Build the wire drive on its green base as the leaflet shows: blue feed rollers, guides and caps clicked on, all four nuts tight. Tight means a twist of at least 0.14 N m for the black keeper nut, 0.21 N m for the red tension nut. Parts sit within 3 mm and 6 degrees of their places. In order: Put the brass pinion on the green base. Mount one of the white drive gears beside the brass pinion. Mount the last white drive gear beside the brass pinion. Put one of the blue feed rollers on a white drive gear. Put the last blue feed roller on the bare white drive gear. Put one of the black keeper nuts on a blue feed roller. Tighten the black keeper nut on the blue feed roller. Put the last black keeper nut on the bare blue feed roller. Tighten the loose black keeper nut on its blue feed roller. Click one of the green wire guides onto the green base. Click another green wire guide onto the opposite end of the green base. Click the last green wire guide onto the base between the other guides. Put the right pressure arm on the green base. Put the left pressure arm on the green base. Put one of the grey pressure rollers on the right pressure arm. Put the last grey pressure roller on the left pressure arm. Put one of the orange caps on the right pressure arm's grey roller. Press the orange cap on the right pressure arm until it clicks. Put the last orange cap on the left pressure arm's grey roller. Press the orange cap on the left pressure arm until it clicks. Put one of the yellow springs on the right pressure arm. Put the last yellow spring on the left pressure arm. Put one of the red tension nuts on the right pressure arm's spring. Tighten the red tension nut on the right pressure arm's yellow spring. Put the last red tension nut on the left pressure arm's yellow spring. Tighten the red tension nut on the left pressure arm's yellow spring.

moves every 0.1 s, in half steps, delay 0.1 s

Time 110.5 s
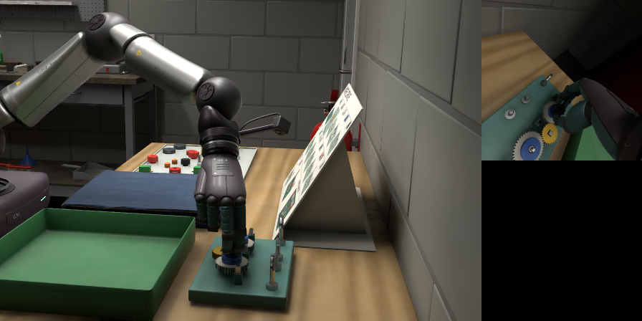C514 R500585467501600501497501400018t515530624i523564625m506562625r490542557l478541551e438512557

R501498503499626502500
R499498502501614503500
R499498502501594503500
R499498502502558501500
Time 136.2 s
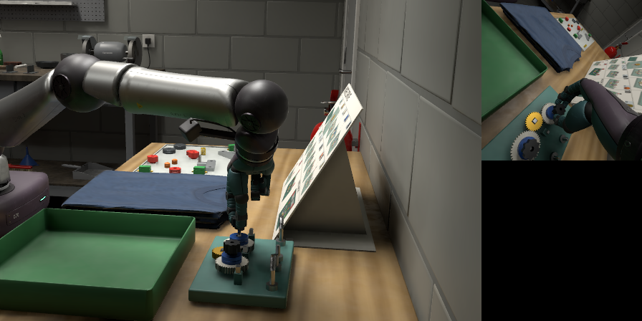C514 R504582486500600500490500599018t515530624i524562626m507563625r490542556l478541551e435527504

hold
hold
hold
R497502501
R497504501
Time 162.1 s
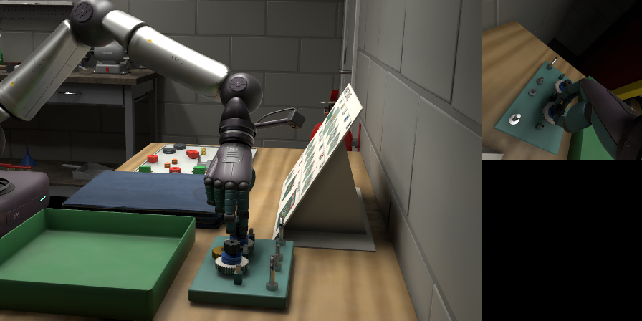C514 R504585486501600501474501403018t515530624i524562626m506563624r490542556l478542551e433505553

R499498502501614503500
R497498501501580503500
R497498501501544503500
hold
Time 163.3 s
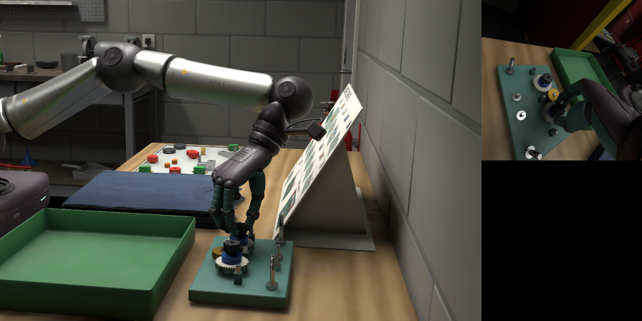C514 R504585487500600500418500443020t515529625i525564626m506564625r490542556l478542551e446523543

R497498501500390500500t500494500i499508499m500507500r500499504l500498504
R497498501500372500500t500496500i499505499m500503500l500499503e415390543
R496498500500366500500r500499507l501498505
R497500503500364500500i500499500l500500503
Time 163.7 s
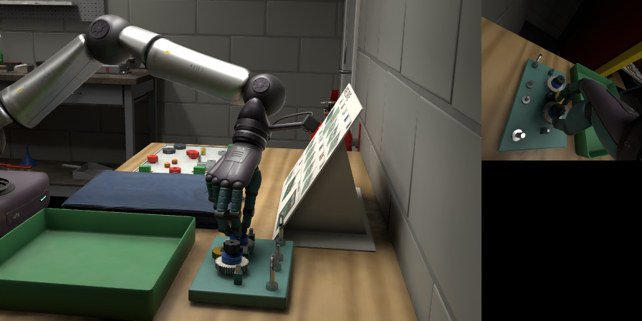C514 R504585486500600500461500408034t514523624i524571625m506572625r490541559l478540554e436509552

R497500503500364500500t501500500r500500504l500500503
R497500503501366498500r500500502l500500502
R496500500501370498500r500500502
R496498498500382496500
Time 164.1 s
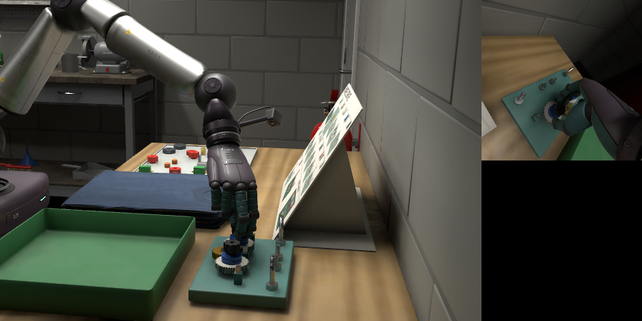C514 R503585487499600501537502407033t515522624i524571625m506571625r490540565l478540557e421493548

R498496499500396496500l501500501
R498494499500406496500
R499494497499408497500l500499501
R499494497501408498500l500499501
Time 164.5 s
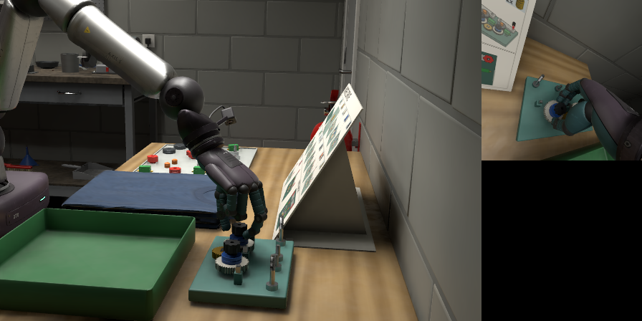C514 R503585487498600500586502448033t515522624i524571625m506571625r490540566l479540559e409488528

R499494497501404498500
R499492497503394497500e450574336
R500492496503382497500
R499492493504384495500
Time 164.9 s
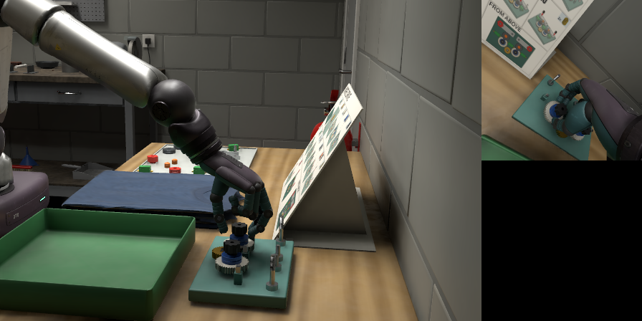C514 R503585487498600499600502502033t515522624i524571625m506571625r490540566l479539560e400494504

R499494493504398495500
R497496497503434497500
R496498498503466499500
hold
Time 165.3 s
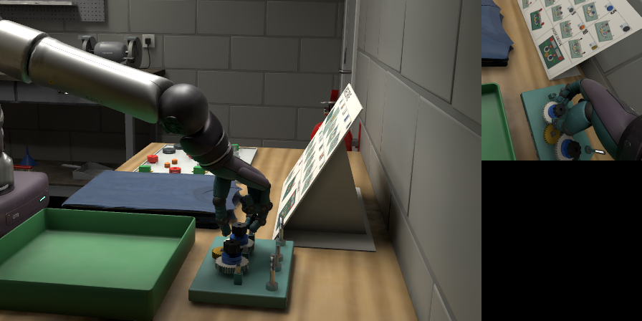C514 R504585486500600500582500557033t515522624i524571625m506571625r490540566l479539560e400510486

hold
hold
hold
Rt500505500i500496500m500496500
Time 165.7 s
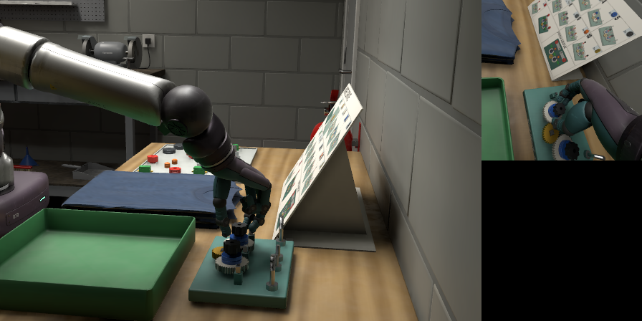C514 R503585486500600500579500561033t515522624i524571625m506571625r490540566l479539560e400511485

hold
Rt500505500i500496500m500496500
Rt500504500i500496500m500496500
Rt500504500i500496500m500496500
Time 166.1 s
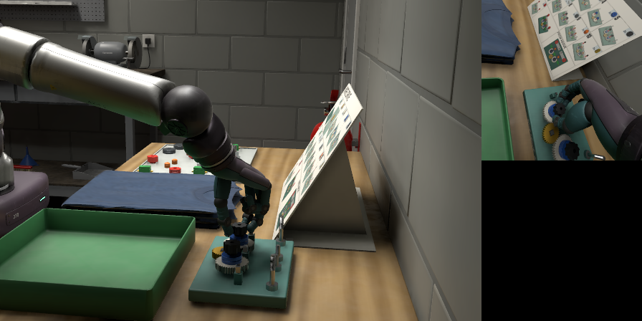C514 R503585486500600500579500561024t515527624i524566625m506567625r490540566l479539560e400511485

Rt500504500i500496500m500495500
Rt500502500i500501500m500501500
Rt500509497i499496498m500496498r500500499l500500499
Rt501519493i498491497m500491496r500500497l501500497
Rt502526490i498486496m500487495
R499496502500512500500t502524491m500487495r500500497
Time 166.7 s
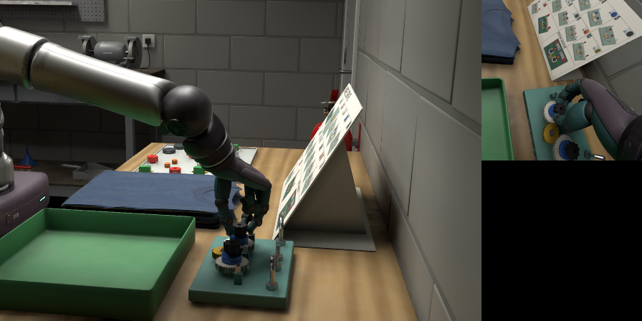C514 R503585486500600500579500561018t516531624i524564625m506565625r490540565l479539559e400511485

R501496503500534500500r500500497l501500497
R501496503498564499500t502524491r500500497
R499496502498590499500r500500497
R498498504498606499500r500500497l500500498
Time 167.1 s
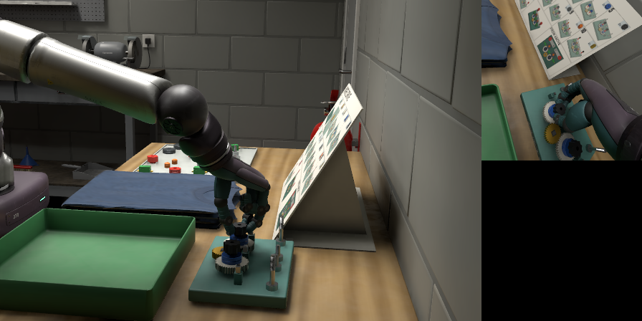C514 R503585486499600500588500548017t515531624i524563625m507564625r490540561l480539555e399507488

R498498504498612499500
R499498502498608499500
R499498502498602499500t505525490r499501498l500501499
R497498501498594499500
